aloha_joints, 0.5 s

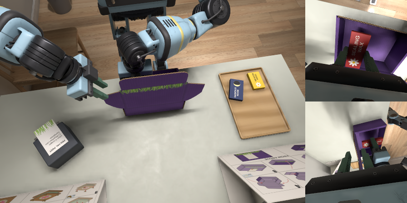R joints 92 43 -85 91 102 -72 -44, 502 -159 231, 0 42 -91, -100 1 1, 30. L joints 66 0 -70 79 54 -100 67, 426 -54 108, 0 -1 -100, 4 100 -1, 44. Torso joints 510. Base. Camera 820 -48 784, -42 5 -91, 16 99 -2
[1.159, 0.008, -1.223, 1.382, 0.938, -1.737, 1.174, 0.40, 1.608, 0.743, -1.485, 1.585, 1.782, -1.252, -0.768, 0.27, 0.510, 0.000, 0.000, 0.000]

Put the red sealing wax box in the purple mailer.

[1.157, -0.019, -1.226, 1.345, 0.923, -1.717, 1.173, 0.38, 1.607, 0.744, -1.484, 1.585, 1.782, -1.252, -0.769, 0.27, 0.510, 0.000, 0.000, 0.000]
